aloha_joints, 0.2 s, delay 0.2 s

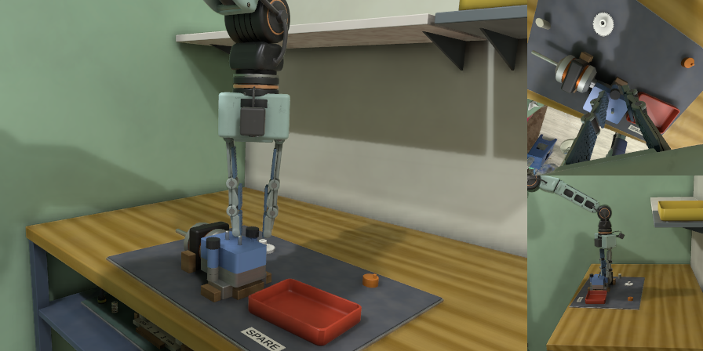R joints -34 33 -23 90 14 60 145, 535 162 96, 0 -1 -100, 69 -73 0, 30. Torso joints 302. Base. Camera 95 -313 288, 68 71 -19, 72 -69 3
[-0.601, 0.570, -0.403, 1.576, 0.237, 1.050, 2.523, 0.22, 0.302, 0.000, 0.000, 0.000]

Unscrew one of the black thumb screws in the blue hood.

[-0.597, 0.570, -0.398, 1.575, 0.237, 1.049, 2.510, 0.10, 0.302, 0.000, 0.000, 0.000]
